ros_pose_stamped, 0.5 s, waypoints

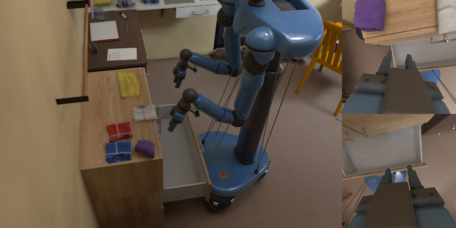R 344 -270 790, 23 1 -97, 0 -100 -1, 45. L 462 186 883, 41 0 -91, -31 -94 -14, 40. Base. Camera 676 1317 2124, -13 -70 -71, -98 18 1
right_pose: {position: {x: 0.3438, y: -0.2703, z: 0.7898}, orientation: {x: -0.993, y: -0.001, z: -0.118, w: 0.005}}
right_gripper: {position: 0.0447}
left_pose: {position: {x: 0.4625, y: 0.1862, z: 0.8832}, orientation: {x: -0.963, y: 0.170, z: -0.205, w: 0.038}}
left_gripper: {position: 0.0401}
base: {forward: 0.0000, left: 0.0000, turn_left: 0.000}

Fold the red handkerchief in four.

right_pose: {position: {x: 0.3431, y: -0.2700, z: 0.7901}, orientation: {x: -0.993, y: -0.001, z: -0.119, w: 0.004}}
left_pose: {position: {x: 0.4616, y: 0.1866, z: 0.8835}, orientation: {x: -0.963, y: 0.170, z: -0.205, w: 0.037}}
base: {forward: 0.0309, left: -0.0144, turn_left: -0.003}
